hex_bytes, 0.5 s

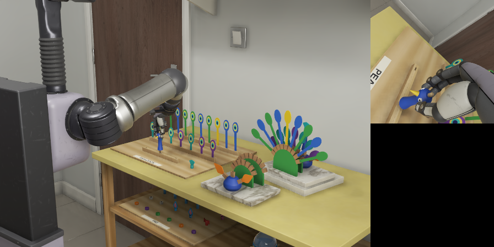R -103 561 1830, 1 100 1, -47 0 88, 17, tips 12 23 105, 20 53 106, 5 52 105, -8 34 51. Base. Camera 660, 0 27 96, 100 1 0

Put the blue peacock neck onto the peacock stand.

77C4D5604800800800FAE8068197EF7FE7F18028057ED7FF8008107CC800800800
